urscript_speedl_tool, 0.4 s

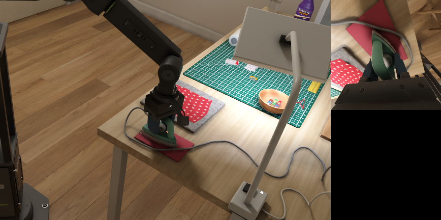R 87 669 808, 0 100 0, -79 0 -62, 40. Camera 717, 9 60 79, 99 -15 0

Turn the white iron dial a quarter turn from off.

speedl(in_tool([0.000, 0.000, 0.000, 0.00, 0.00, -1.06]), a=5)
rq_move(148)
